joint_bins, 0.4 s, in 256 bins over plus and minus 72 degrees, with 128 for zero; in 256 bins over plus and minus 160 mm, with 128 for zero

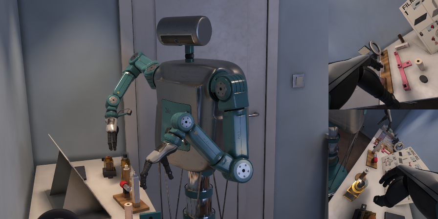R joints 64 115 -105 130 -61 24 110, 208 -384 166, 0 2 -100, 65 76 1, 37, tips 15 20 124, 24 73 126, 7 72 125. L joints 4 13 -13 144 3 -105 19, 358 201 207, 0 0 -100, -100 0 0, 96, tips 15 12 123, 21 -106 124, 4 -106 125. Torso joints 402. Base. Camera 1110 1307 735, -57 -80 -20, -81 59 -3

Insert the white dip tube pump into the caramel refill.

120 111 137 139 98 133 146 99 128 128 128 128 128 128 128 128 128 128 128 128 128 128 128 128 255 128 128 128 128 128 128 128 128 128 128 128 128 128
